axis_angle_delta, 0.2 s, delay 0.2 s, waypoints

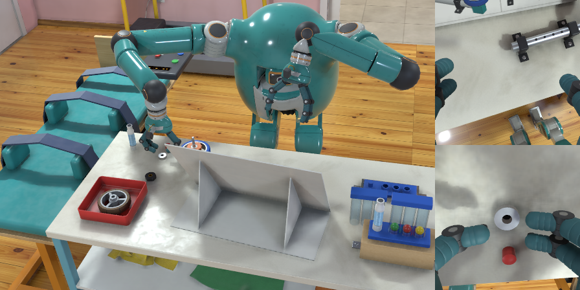R 461 -358 25, -1 -5 -100, -7 -100 5, 32, tips 0 -25 130, 12 24 130, -12 24 131. L 456 55 203, 44 -21 -87, -42 -91 1, 108, tips 0 63 145, 12 -62 147, -12 -62 146. Base. Camera 1863 209 1128, -78 -21 -59, -20 98 -8

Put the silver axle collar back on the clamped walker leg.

right position: 0.0 0.0 -0.5; rotation: 0.04 -0.93 -0.37 0.1; gripper: 3.2; thumb: 0.0 0.0 0.0; index: 0.0 0.0 0.0; middle: 0.0 0.0 0.0
left position: 0.0 0.0 -0.1; rotation: 0.64 -0.62 -0.46 0.6; gripper: 10.9; thumb: 0.0 0.0 0.0; index: 0.0 -0.1 0.0; middle: 0.0 0.0 0.0
base: 0.0 0.0 0.0
